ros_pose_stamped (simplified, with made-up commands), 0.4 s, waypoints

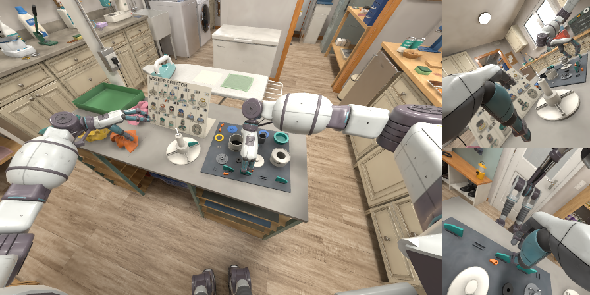R 494 -168 106, -4 2 -100, -94 34 5, 19, tips 21 38 153, 34 78 155, 9 78 155. L 717 345 174, 22 -55 -80, -31 74 -60, 119, tips 21 14 152, 30 -130 154, 6 -130 154. Base. Head -6 52. Camera 148 -8 701, 61 -7 -79, -11 -99 0
right_pose: {position: {x: 0.4936, y: -0.1680, z: 0.1058}, orientation: {x: 0.573, y: -0.819, z: -0.022, w: 0.010}}
right_gripper: {position: 0.0195}
right_thumb: {thumb_x: 0.0212, thumb_y: 0.0381, thumb_z: 0.1532}
right_index: {index_x: 0.0338, index_y: 0.0779, index_z: 0.1549}
right_middle: {middle_x: 0.0090, middle_y: 0.0781, middle_z: 0.1546}
left_pose: {position: {x: 0.7171, y: 0.3451, z: 0.1743}, orientation: {x: -0.187, y: 0.931, z: -0.308, w: 0.059}}
left_gripper: {position: 0.1190}
left_thumb: {thumb_x: 0.0214, thumb_y: 0.0136, thumb_z: 0.1519}
left_index: {index_x: 0.0299, index_y: -0.1297, index_z: 0.1536}
left_middle: {middle_x: 0.0058, middle_y: -0.1302, middle_z: 0.1545}
base: {forward: 0.0000, left: 0.0000, turn_left: 0.000}
head: {pan: -0.109, tilt: 0.913}

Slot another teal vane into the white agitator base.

right_pose: {position: {x: 0.4930, y: -0.1668, z: 0.0401}, orientation: {x: 0.572, y: -0.820, z: -0.020, w: 0.012}}
right_thumb: {thumb_x: 0.0213, thumb_y: 0.0381, thumb_z: 0.1532}
right_index: {index_x: 0.0338, index_y: 0.0774, index_z: 0.1544}
right_middle: {middle_x: 0.0090, middle_y: 0.0779, middle_z: 0.1545}
left_pose: {position: {x: 0.7169, y: 0.3452, z: 0.1742}, orientation: {x: -0.187, y: 0.931, z: -0.308, w: 0.059}}
left_thumb: {thumb_x: 0.0214, thumb_y: 0.0135, thumb_z: 0.1519}
left_index: {index_x: 0.0299, index_y: -0.1296, index_z: 0.1536}
left_middle: {middle_x: 0.0058, middle_y: -0.1301, middle_z: 0.1545}
base: {forward: -0.0001, left: 0.0001, turn_left: 0.000}
